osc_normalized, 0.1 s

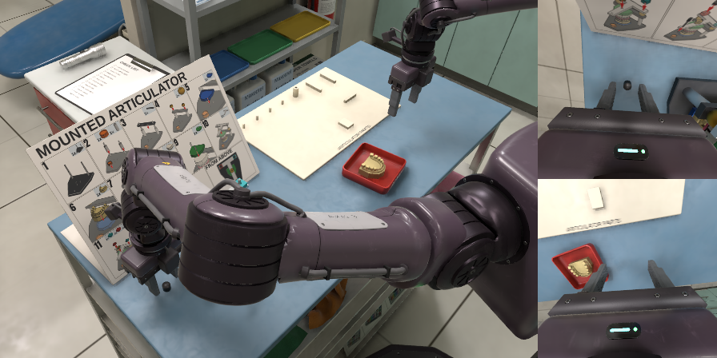R 528 -121 117, 0 0 -100, 27 -96 0, 73. L 361 549 31, 0 0 -100, 42 -91 0, 40. Base. Camera -143 589 791, 62 -32 -72, -44 -90 1

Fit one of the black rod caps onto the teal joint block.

[0.000, 0.000, 0.000, 0.000, 0.000, 0.000, -0.33, 0.000, -0.001, -0.033, 0.000, 0.000, 0.000, 0.27, 0.000, 0.000, 0.000]
